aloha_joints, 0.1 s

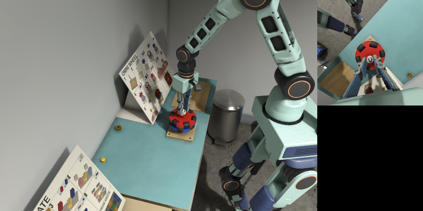R joints 7 26 -24 125 21 32 5, 372 -180 133, 0 0 -100, 79 62 0, 23. Torso joints 410. Base. Camera 603 796 996, -10 -76 -65, -99 12 0
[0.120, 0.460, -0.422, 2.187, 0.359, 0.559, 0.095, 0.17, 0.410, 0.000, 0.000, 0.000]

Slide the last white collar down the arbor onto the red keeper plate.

[0.132, 0.476, -0.409, 2.189, 0.372, 0.540, 0.083, 0.00, 0.410, 0.000, 0.000, 0.000]
